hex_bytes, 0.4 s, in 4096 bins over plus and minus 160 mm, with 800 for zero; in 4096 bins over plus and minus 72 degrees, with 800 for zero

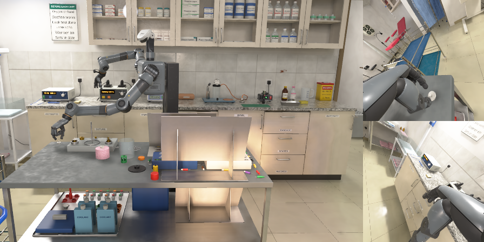R -736 364 2708, 1 100 0, -61 1 79, 96, tips 17 -13 122, 29 106 123, 6 107 125, -18 107 121. L -822 610 1963, 1 100 0, 74 0 67, 11, tips 17 -27 124, 25 -65 125, 6 -44 75, -13 -40 67. Base. Camera 656, 0 24 97, 100 -2 0

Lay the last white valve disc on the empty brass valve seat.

8008008008008008000008008008008008008008008008008008008007FA7FB8C980A7FE7FFE3C800800800800800800800800800800800800800800800
